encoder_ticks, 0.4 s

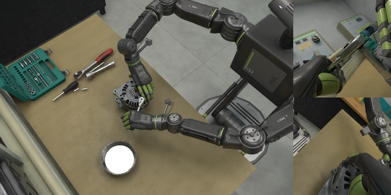R joints 91 71 -93 90 123 -75 -74, 439 -344 843, 2 -4 -100, 6 100 -4, 96, tips -8 -27 111, 25 91 127, 0 119 121, -17 127 109, -39 125 83. L joints 79 -8 -100 54 161 18 -76, 627 -252 858, 53 -48 -70, -45 55 -71, 0, tips 23 -67 106, 22 -46 62, 5 -41 64, -10 -36 60, -22 -35 57. Torso joints 295. Camera 855 181 1968, -30 -37 -88, -76 65 -1
3084,2858,987,3067,3449,1194,1207,96,-8,-27,111,25,91,127,0,119,121,-17,127,109,-39,125,83,2950,1959,907,2668,3878,2256,1186,0,23,-67,106,22,-46,62,5,-41,64,-10,-36,60,-22,-35,57,295

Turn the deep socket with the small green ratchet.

3074,2859,981,3067,3445,1217,1225,96,-1,1,123,24,83,128,-4,110,124,-20,110,116,-39,125,83,2946,1953,902,2669,3879,2284,1180,0,26,-84,90,21,-42,63,5,-40,64,-11,-40,57,-20,-38,53,295
